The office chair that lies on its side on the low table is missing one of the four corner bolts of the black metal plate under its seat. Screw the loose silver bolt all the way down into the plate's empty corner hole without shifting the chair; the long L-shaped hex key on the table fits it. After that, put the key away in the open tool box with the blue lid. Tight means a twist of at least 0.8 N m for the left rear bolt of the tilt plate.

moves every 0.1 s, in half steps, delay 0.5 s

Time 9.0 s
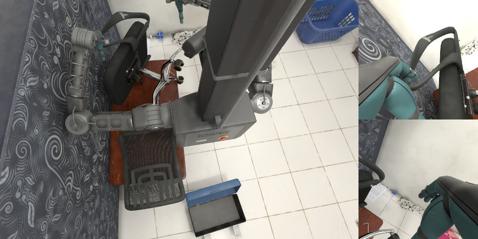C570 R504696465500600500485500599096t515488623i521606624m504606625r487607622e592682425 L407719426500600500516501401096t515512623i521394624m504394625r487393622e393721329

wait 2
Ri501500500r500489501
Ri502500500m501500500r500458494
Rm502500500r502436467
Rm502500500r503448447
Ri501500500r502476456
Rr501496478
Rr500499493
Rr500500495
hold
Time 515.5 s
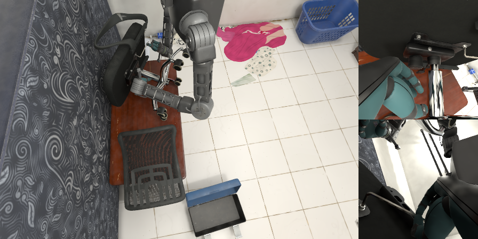C570 R450779485417444505542432440000t518538607i519551608m507545563r490543556e489750551 L453786421553563558583446483022t515472624i521434626m504434625r488434622e532738354

R500478484532504489500e497470555
R497478481532502489500e484468553
R496478480535502489500e486466548
R495480481535502489500
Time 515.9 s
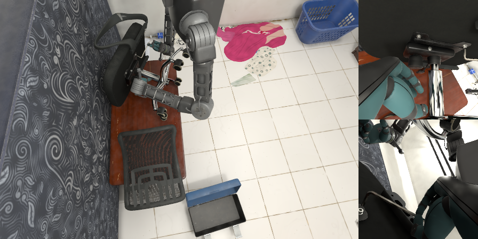C570 R452777483415447501539437433000t518538607i519551608m507545563r490543556e490748557 L453786421553563558583446483022t515472624i521434626m504434625r488434622e532738354

R496482480534502487500
R496484480532504489500
R492484478532504489500
R491486476532502489500
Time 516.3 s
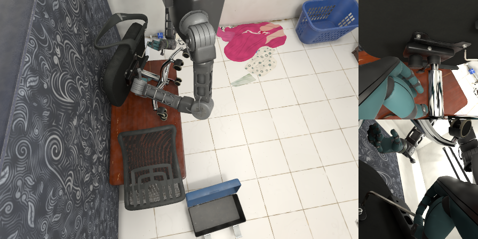C570 R451773480411455492532451419000t518538607i519551608m507545563r490543556e490742568 L453786421553563558582446483022t515472624i521434626m504434625r488434622e532738354

R491488476532502486500
R492488475534504487500
R494490474534504487500
R493492472534502487500
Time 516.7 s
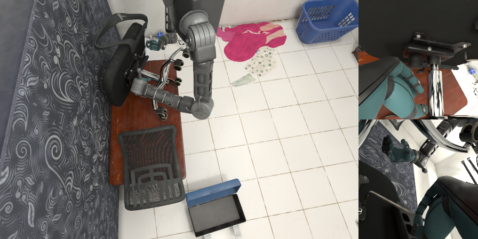C570 R450770475407465485527469409000t518538607i519551608m507545563r490543556e490735575 L453786421553563558583446483022t515472624i521434626m504434625r488434622e532738354

R491494474532502489500
R489496475532504489500
R491498474532504489500e580502477
R493500472534502487500e603502461
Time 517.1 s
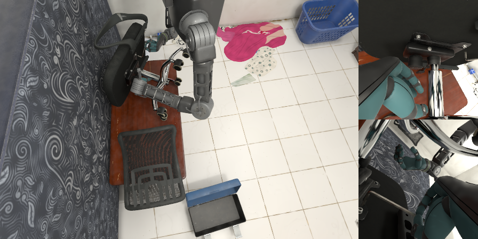C570 R448768470404478481522489403000t518538607i519551608m507545563r490543556e492731580 L453786421553563558583446483022t515472624i521434626m504434625r488434622e532738354

R493502472532502489500e626498439
R494502477528502493500e633490420
R493502485522502495500e613486421
R491500489517502496500e543500458
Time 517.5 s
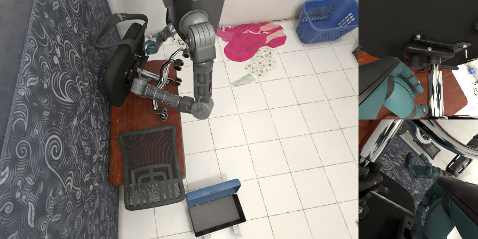C570 R446767464402492480519513403000t518538607i519551608m507545563r490543556e504730578 L453786421553563558583446483022t515472624i521434626m504434625r488434622e532738354

R491500486519502495500e473524496
R490508479528502493500e430542509
R495516475535500489500e426548496
R498516473536500490500e442544481
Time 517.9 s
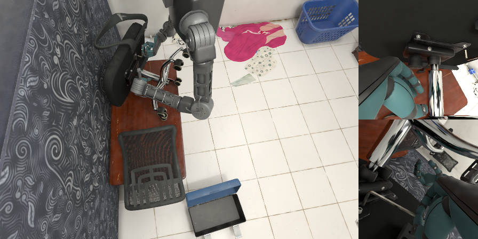C570 R445768459402503481519531407000t518538607i519551608m507545563r490543556e529728564 L453786421553563558583446483022t515472624i521434626m504434625r488434622e532738354

R501518473535500492500
R498518476535498495500t502518486i503486491
R493518480536498493500
R493518482536498493500
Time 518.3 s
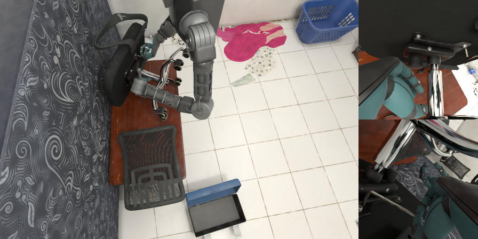C570 R443769456402509483519542411000t518538607i519551608m507545563r490543556e524733564 L453786422553563558583446483022t515472624i521434626m504434625r488434622e532738354

R495520481535498492500
R494522484533498493500
R494522484535498492500
R494524487535498492500e469526448
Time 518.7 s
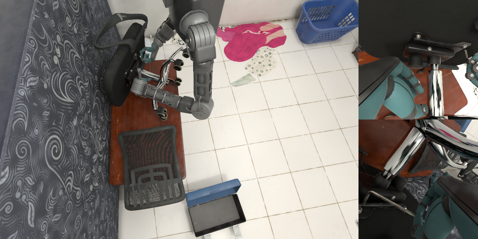C570 R442773451402518487521562424000t518538607i519551608m507545563r490543556e515741558 L453786421553563558583446483022t515472624i521434626m504434625r488434622e532738354

R495520488529498491500e461524460
Re472514479
R499502498506500498500
hold
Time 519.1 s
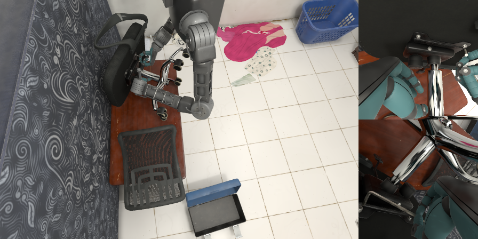C570 R441777448404526491526579444000t518538607i519551608m507545563r490543556e511748544 L453786421553563557583446483022t515472624i521434626m504434625r488434622e532738354

hold
R497500500e491500502
R496498501500502500500e483502501
R494498502e477504504
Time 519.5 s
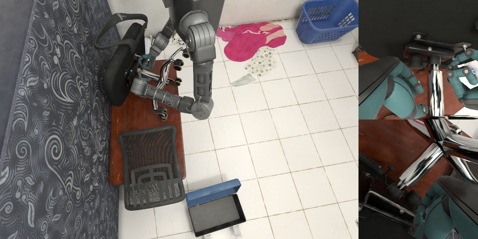C570 R440781446405531495530586458000t518538607i519551608m507545563r490543556e506751539 L453786421553563558583446483022t515472624i521434626m504434625r488434622e532738354

R496500501500502500500e477504504
R496500501e483502504
R496500501
R497500503
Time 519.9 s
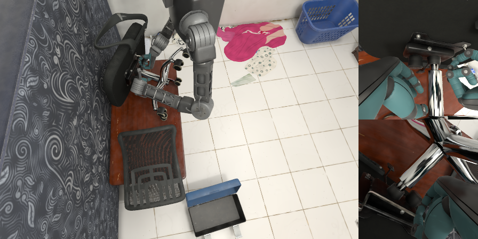C570 R440781446405531495530586459000t518538607i519551608m507545563r490543556e505751539 L453786421553563558583446483022t515472624i521434626m504434625r488434622e532738354

R498500504
R497500505500502500500
R495500504497502500500
R494496505492504499500
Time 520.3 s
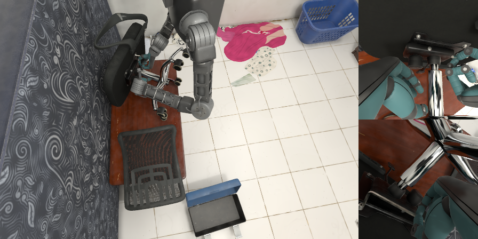C570 R439781446405531497530586458000t518538607i519551608m507545563r490543556e501752540 L453786421553563558583446483022t515472624i521434626m504434625r488434622e532738354

R495492507489506499500
R494488508484508500500
R492486509482508500500
R493484511479508500500
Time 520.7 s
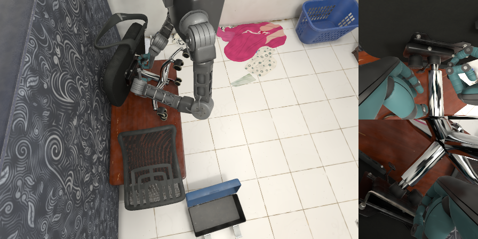C570 R438781447405531497530586458000t518538607i519551608m507545563r490543556e500752540 L453786421553563558583446483022t515472624i521434626m504434625r488434622e532738354

R495484512479508500500
R496490508
R498496504494502500500
hold
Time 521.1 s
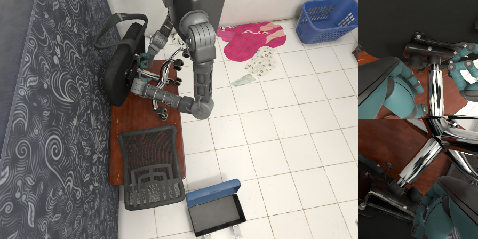C570 R437779447405531498528581449000t518538607i519551608m507545563r490543556e501751543 L453786421553563558583446483022t515472624i521434626m504434625r488434622e532738354

hold
R501492510485500504500
R504482520470500507500
R507478528462500511500
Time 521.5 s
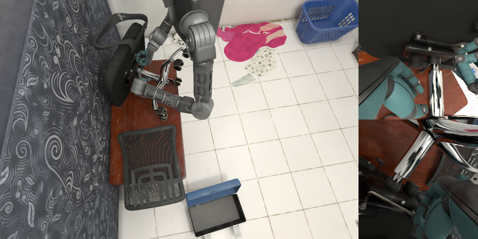C570 R437776449405532499526575439000t518538607i519551608m507545563r490543556e502750546 L453786421553563558583446483022t515472624i521434626m504434625r488434622e532738354

R509480526463498512500
R506490516476498509500
R504496507
hold
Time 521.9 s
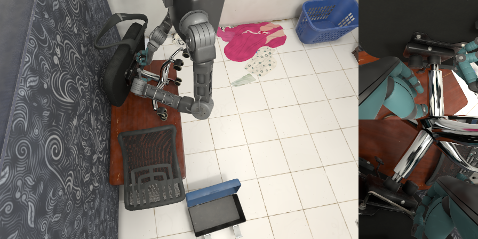C570 R437775449405530497525570433000t518538607i519551608m507545563r490543556e503748552 L453786421553563557583446483022t515472624i521434626m504434625r488434622e532738354

R500500500500500500500
R500500503498500501500
R505494512485498504500
R508490522472498510500
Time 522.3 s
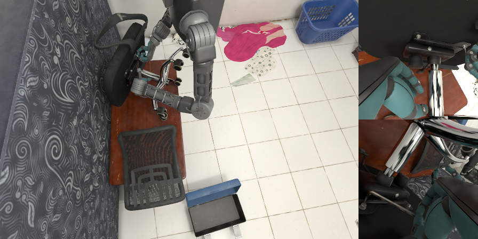C570 R438771453403523490522557421000t518538607i519551608m507545563r490543556e505743561 L453786421553563558583446483022t515472624i521434626m504434625r488434622e532738354

R510488531463498512500
R512490529465496514500
R508496519476496509500
hold
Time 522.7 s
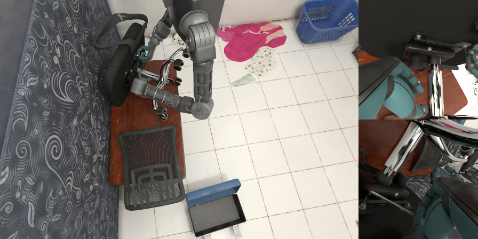C570 R438771453403522490521556420000t518538607i519551608m507545563r490543556e505742561 L453786421553563558583446483022t515472624i521434626m504434625r488434622e532738354

hold
hold
R502498512491500505500e506492508
R505498519481498508500e489484525
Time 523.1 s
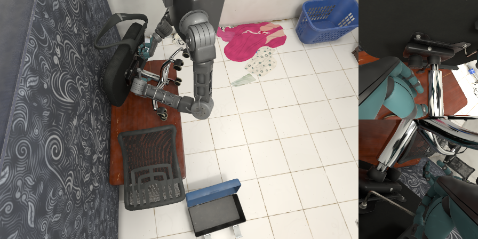C570 R440768458402512484519539410000t518538607i519551608m507545563r490543556e513734569 L453786421553563558583446483022t515472624i521434626m504434625r488434622e532738354

R509500524474496509500e446484545
R507500528468496511500e404488554
R506498526468496511500
R504500517478498508500
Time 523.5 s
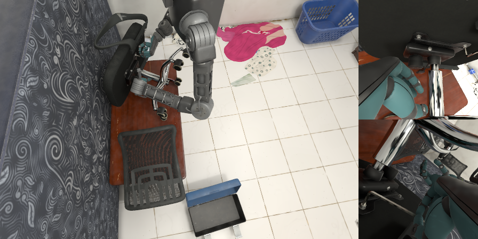C570 R441768459402510483520535409000t518538607i519551608m507545563r490543556e516733570 L453786421553563558583446483022t515472624i521434626m504434625r488434622e532738354

hold
hold
hold
R500502513487498506500
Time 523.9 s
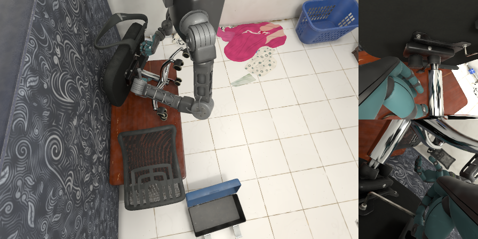C570 R442767463402500480520521404000t518538607i519551608m507545563r490543556e507730578 L453786421553563558583446483022t515472624i521434626m504434625r488434622e532738354

R506504526472498510500
R509506532462496514500
R509508529463496512500
R507506518476496509500
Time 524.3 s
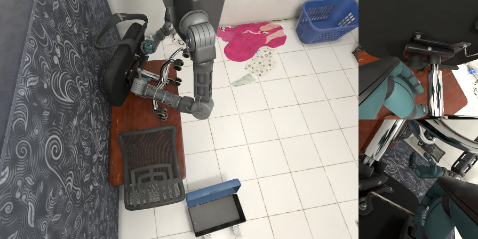C570 R443767465402495479520512403000t518538607i519551608m507545563r490543556e499729580 L453786421553563558583446483022t515472624i521434626m504434625r488434622e532738354

hold
hold
hold
R501504507490500503500
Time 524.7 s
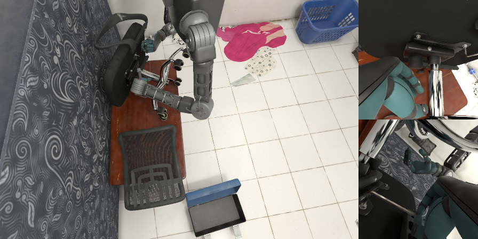C570 R444767469403486479521498402000t518538607i519551608m507545563r490543556e492729582 L453786421553563558583446483022t515472624i521434626m504434625r488434622e532738354

R504508515480498507500
R505510519474498509500
R505510519474498509500
R504512517474498509500
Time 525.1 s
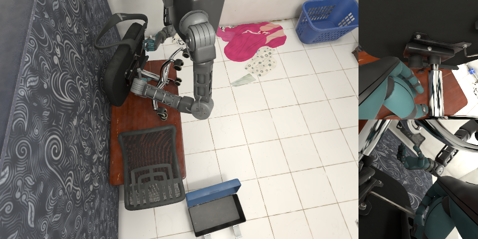C570 R445768471404480479523489403000t518538607i519551608m507545563r490543556e489730582 L453786421553563558583446483022t515472624i521434626m504434625r488434622e532738354

R504512517475498511500
R502508512484498506500
hold
hold
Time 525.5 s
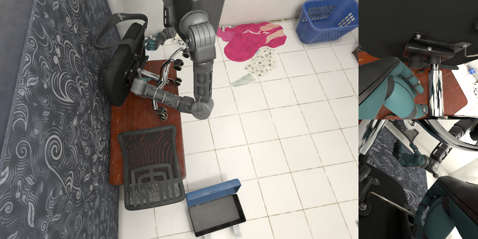C570 R446769474405475481525479405000t518538607i519551608m507545563r490543556e488731580 L453786421553563558583446483022t515472624i521434626m504434625r488434622e532738354

hold
R501506504490500503500
R502512512481498508500
R503516513475498511500
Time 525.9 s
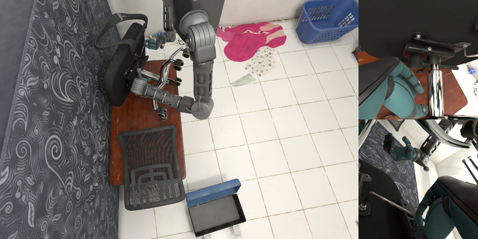C570 R447770477407466484528466410000t518538607i519551608m507545563r490543556e487735577 L453786421553563558583446483022t515472624i521434626m504434625r488434622e532738354

R502516514474498509500
R500516513474498509500
R502514512474498509500
R500510506
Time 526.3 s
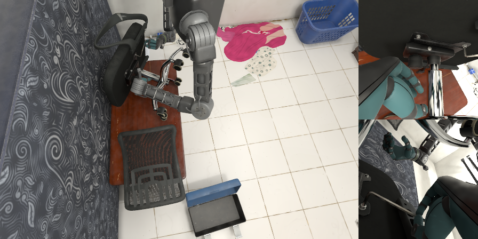C570 R447770478407466485528464411000t518538607i519551608m507545563r490543556e487735576 L453786421553563558583446483022t515472624i521434626m504434625r488434622e532738354

R498504501493500504500
hold
hold
R498506501490500503500
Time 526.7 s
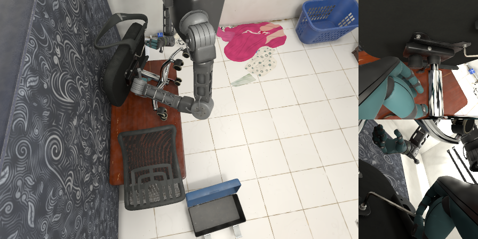C570 R448773481410457490533451420000t517538607i519551608m507545563r490543556e486740570 L453786421553563558583446483022t515472624i521434626m504434625r488434622e532738354

R501514507480498507500
R501518507474498509500
R501520507474498509500
R500520506474498509500
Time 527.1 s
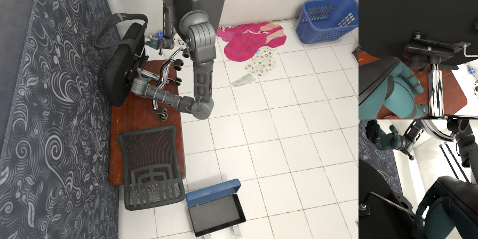C570 R448774482412454492535446424000t517538607i519551608m507545563r490543556e486742567 L453786421553563558583446483022t515472624i521434626m504434625r488434622e532738354

R500518506476498509500t502519485i503486492
R498512501484498506500e505514465
hold
hold
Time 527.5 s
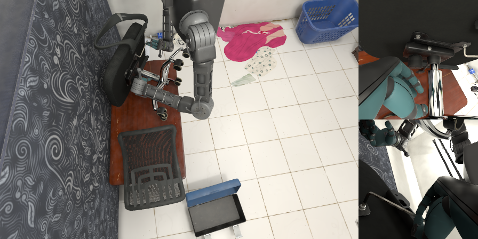C570 R449776484413450497538439431000t517538607i519551608m507545563r490543556e486745561 L453786421553563558583446483022t515472624i521434626m504434625r488434622e532738354

hold
R500500497
R505500496503500500500
R508498494504500499500
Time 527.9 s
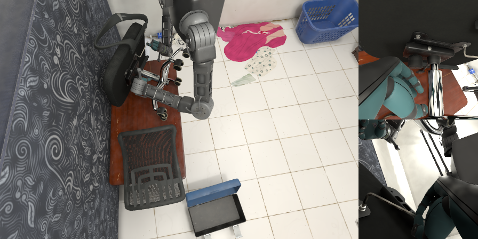C570 R449779486416445503543431441000t517538607i519551608m507545563r490543556e486750552 L453786421553563558583446483022t515472624i521434626m504434625r488434622e532738354

R509496492506500498500
R509494492507500496500
R509492492515500496500
R505484491522502492500
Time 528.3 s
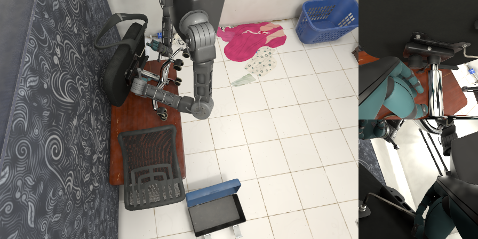C570 R449780486416445503543431442000t517538607i519551608m507545563r490543556e486750552 L453786421553563558583446483022t515472624i521434626m504434625r488434622e532738354

R501478489529504491500
R498476488531504490500
R498478486532504489500
R499478483534504487500
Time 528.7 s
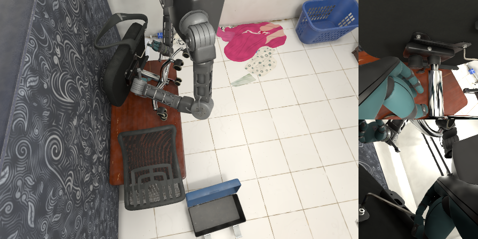C570 R451779484416446501542433439000t517538607i519551609m507545563r490543556e487749553 L453786421553563558583446483022t515472624i521434626m504434625r488434622e532738354

R497480481535502489500
R495480481535502489500
R493482480534502487500
R493482480532504489500
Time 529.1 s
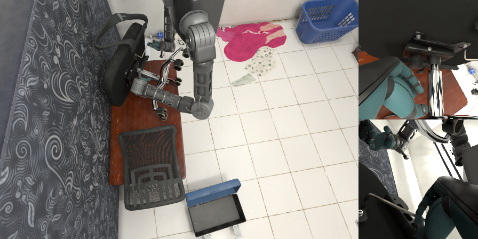C570 R451775481412453493536444425000t517538607i519551609m507545563r490543556e488743566 L453786421553563558583446483022t515472624i521434626m504434625r488434622e532738354

R493484480532504489500
R494486477532504489500e518476524
R494486477532502489500
R492488475532502489500
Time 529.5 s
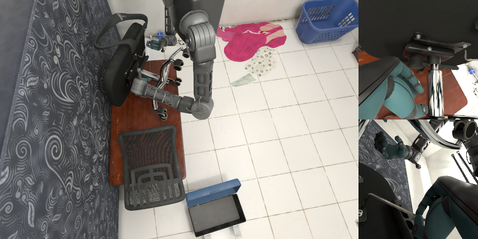C570 R451772478409462486530459414000t517538607i519551609m507545563r490543556e489738573 L453786421553563558583446483022t515472624i521434626m504434625r488434622e532738354

R492490475532504489500
R491492474534504487500
R491494471534504487500
R491496471535502489500
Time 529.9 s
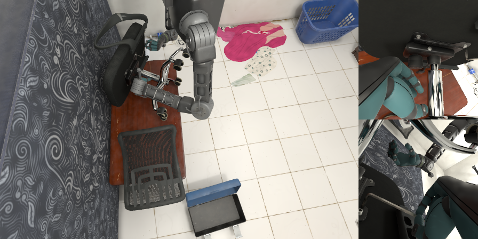C570 R449769473405473482525478406000t517538607i519551609m507545563r490543556e491732579 L453786421553563558583446483022t515472624i521434626m504434625r488434622e532738354

R493498472535502489500
R493500472535504489500
R494502474532504489500e635496431
R495504478526502491500t503518485i503485490e633490420
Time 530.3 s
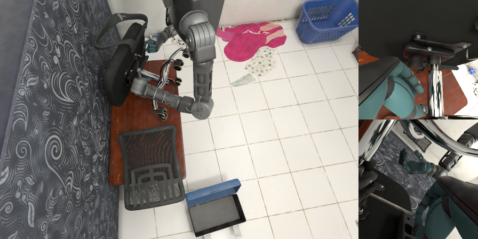C570 R447768468403486480521499402000t517538607i519551609m507545563r490543556e496730581 L453786421553563558583446483022t515472624i521434626m504434625r488434622e532738354

R494502487519502495500e609486422
R491500489516502497500e565492443
R493500488517502496500e518506469
R493506480523500494500e456534503
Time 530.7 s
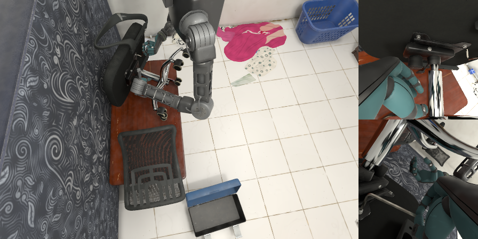C570 R445768462402499480519521404000t517538607i519551609m507545563r490543556e511730576 L453786421553563558583446483022t515472624i521434626m504434625r488434622e532738354

R495512475531500490500
R495514475536500490500
R497516474536500493500
R499518474536500493500
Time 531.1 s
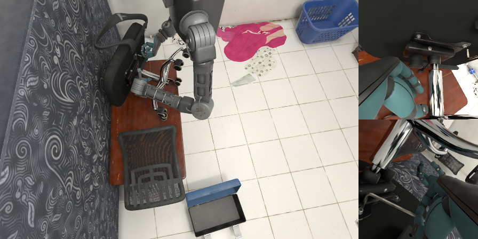C570 R444768458402506483519534408000t517538607i519551609m507545563r490543556e533728561 L453786421553563558582446483022t515472624i521434626m504434625r488434622e532738354

R496518477536500493500
R493518480536498493500
R492520481535498495500
R493522482533498493500
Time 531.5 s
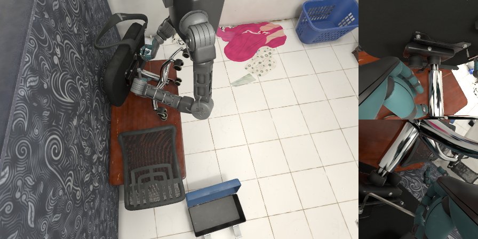C570 R443770454402515486520550416000t517538607i519551609m507545563r490543556e522736561 L453786421553563558583446483022t515472624i521434626m504434625r488434622e532738354

R497524484535498492500e475526448
R496522485535498492500e457528455
R494520487532498491500e450526459
R494514492520498493500e467516473
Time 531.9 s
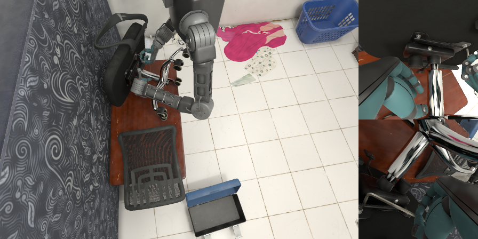C570 R442774450403522490523569431000t517538607i519551609m507545563r490543556e516743552 L453786421553563557583446483022t515472624i521434626m504434625r488434622e532738354

Re488506489
R501502502502500499500
hold
hold
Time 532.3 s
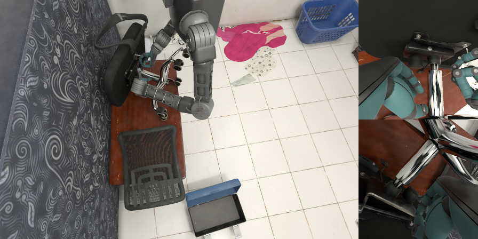C570 R441779447404528494527582450000t517538607i519551609m507545563r490543556e511749541 L453786421553563558583446483022t515472624i521434626m504434625r488434622e532738354

R498498501496500495500e490502506
R495498504494500492500e481502511
R494498505e473504512
R493498504e475504508
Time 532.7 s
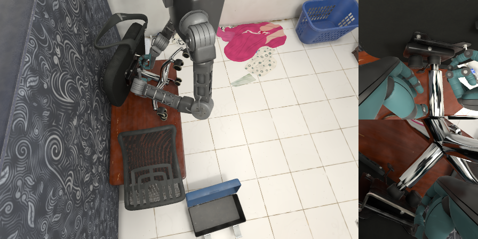C570 R440781446405531496530586458000t517538607i519551609m507545563r490543556e507751538 L453786421553563558583446483022t515472624i521434626m504434625r488434622e532738354

R494500502e483502504
R496500501e491500502
R497500503
R498500504
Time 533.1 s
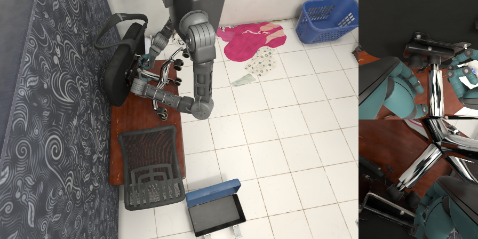C570 R440781446406534496532584456000t517538607i519551609m507545563r490543556e505751539 L453786421553563558583446483022t515472624i521434626m504434625r488434622e532738354

R497500505499502498500
R497500505497504497500t504518486
R495496507493506498500
R494492508489506499500
